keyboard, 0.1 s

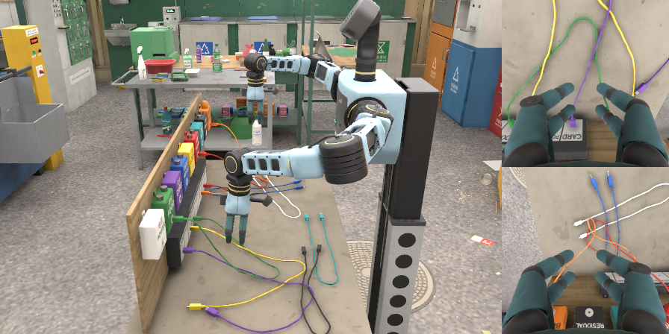R 10 540 1706, -2 100 0, -4 0 -100, 31, tips 19 -24 131, 19 23 131, -19 23 131, -19 -24 131. L -50 676 1072, -8 100 -1, -6 -1 -100, 31, tips 18 23 131, 19 -23 131, -19 -23 131, -19 24 131. Base. Camera 1657, -1 40 92, 100 1 0

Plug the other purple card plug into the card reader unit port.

L> d1 r11 s21 e1 x1
